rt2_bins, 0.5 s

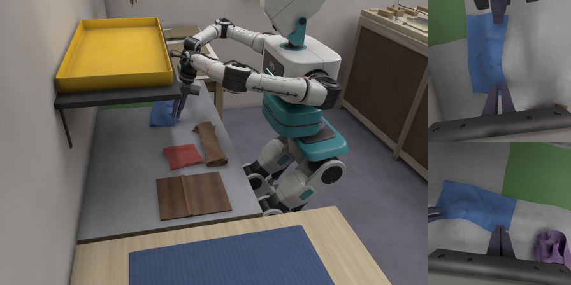R 499 -276 36, 31 0 -95, -2 -100 0, 3. L 524 -102 37, 30 -4 -95, -95 2 -30, 9. Base. Camera 657 1172 756, -19 -80 -56, -97 22 1

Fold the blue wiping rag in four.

0 128 128 126 128 128 128 242 129 128 125 128 128 128 231 128 128 128
